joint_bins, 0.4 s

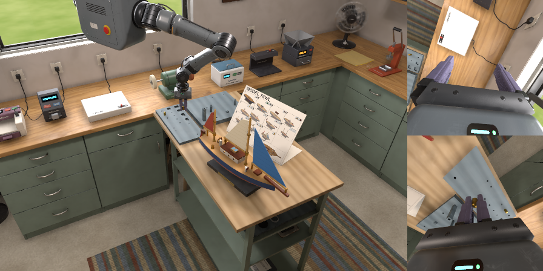R joints 56 67 -120 128 -41 -45 97, 169 -286 185, 0 0 -100, -60 80 0, 14. L joints -23 129 0 128 -63 26 124, 266 428 459, -34 4 -94, 21 98 -3, 94. Torso joints 773. Base. Camera -1086 -1342 1237, 64 47 -61, 59 -81 0

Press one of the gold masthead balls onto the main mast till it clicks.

142 213 136 153 124 157 64 0 128 128 128 128 128 128 128 255 128 128 128 128
